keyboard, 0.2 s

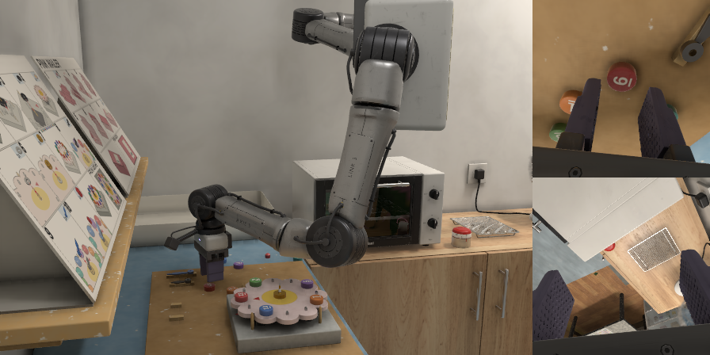R 450 54 1896, 0 100 0, 27 0 96, 94. L -134 488 1187, 0 100 0, -43 0 90, 36. Base. Camera 542, 0 21 98, 100 1 0

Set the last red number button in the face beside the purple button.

-
